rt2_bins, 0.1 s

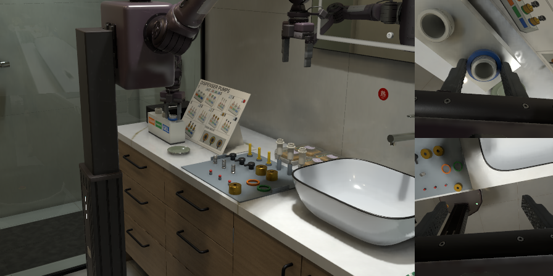R 460 -317 499, 0 0 -100, 0 -100 0, 110. L 378 533 125, 0 0 -100, 71 -71 0, 50. Base. Camera -519 -1685 746, 42 86 -29, 90 -44 0

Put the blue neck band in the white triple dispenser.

0 128 128 128 128 128 128 0 128 128 128 128 128 128 144 128 128 128
